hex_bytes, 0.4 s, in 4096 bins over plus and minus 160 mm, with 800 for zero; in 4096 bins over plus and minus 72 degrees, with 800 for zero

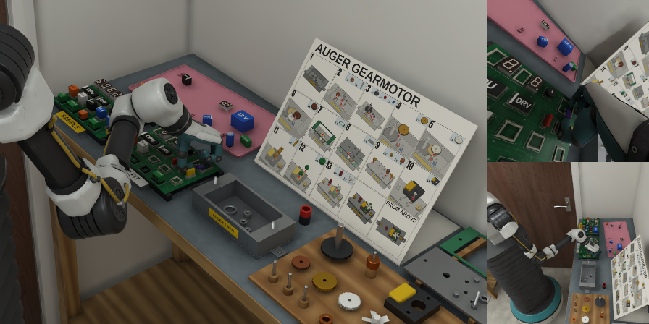R -28 1022 1403, 7 99 -13, 81 2 59, 15, tips 17 26 107, 17 68 107, 6 43 74, -10 40 66, -21 39 60. Base. Camera 1039, 4 58 81, 100 -6 0

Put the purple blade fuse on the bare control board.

8027FC810800800800E917F883B8008017C880B800800800800800800800800800800800800
